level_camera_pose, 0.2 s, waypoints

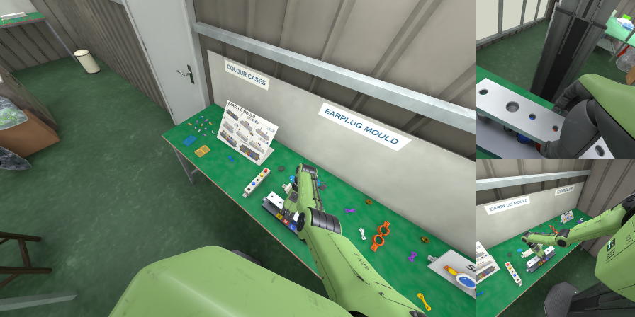R 262 770 230, 16 98 -13, -66 1 -75, 42, tips 15 18 124, 21 74 125, 4 74 125, -13 74 122. Base. Camera 866, 0 81 58, 100 0 0
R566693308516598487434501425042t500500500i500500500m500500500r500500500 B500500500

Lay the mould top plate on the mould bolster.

R565693308516598487434501425027t503541485i499476493m500487497r500493498
